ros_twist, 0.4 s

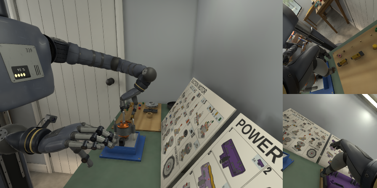R 414 -124 126, 76 11 -64, 65 -3 76, 96, tips 15 -12 123, 21 106 124, 4 106 125, -13 107 122, -28 104 102. L 410 235 81, 0 -10 -99, 100 8 -1, 19, tips 15 -23 124, 15 -71 125, 6 -43 74, -10 -40 66, -21 -39 59. Base. Camera 561 -421 372, -12 95 -28, 99 12 -1

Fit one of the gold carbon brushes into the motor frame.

right_twist: {linear: {x: 0.000, y: 0.000, z: 0.000}, angular: {x: 0.00, y: 0.00, z: 0.00}}
right_gripper: {position: 0.096}
right_thumb: {thumb_x: 0.000, thumb_y: 0.000, thumb_z: 0.000}
right_index: {index_x: 0.000, index_y: 0.000, index_z: 0.000}
right_middle: {middle_x: 0.000, middle_y: 0.000, middle_z: 0.000}
right_ring: {ring_x: 0.000, ring_y: 0.000, ring_z: 0.000}
right_little: {little_x: 0.000, little_y: 0.000, little_z: 0.000}
left_twist: {linear: {x: 0.002, y: 0.005, z: -0.049}, angular: {x: 0.19, y: -0.01, z: -0.16}}
left_gripper: {position: 0.013}
left_thumb: {thumb_x: -0.002, thumb_y: 0.002, thumb_z: 0.001}
left_index: {index_x: -0.001, index_y: -0.001, index_z: 0.001}
left_middle: {middle_x: 0.000, middle_y: 0.000, middle_z: 0.000}
left_ring: {ring_x: 0.000, ring_y: 0.000, ring_z: 0.000}
left_little: {little_x: -0.002, little_y: 0.000, little_z: 0.001}
cmd_vel: {linear: {x: 0.000, y: 0.000}, angular: {z: 0.000}}
